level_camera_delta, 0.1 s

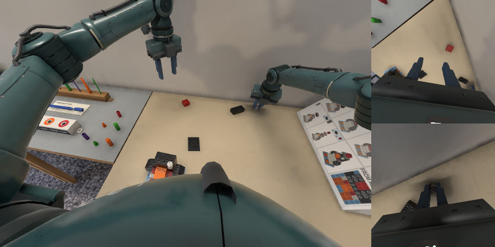R 360 471 515, 10 96 26, 93 0 -36, 15. L -70 284 495, 2 100 -1, 80 -1 59, 49. Base. Head 10 50. Camera 494, 0 76 64, 100 0 0

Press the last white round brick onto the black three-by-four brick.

R499499500500500500485 L500500500 B500500500
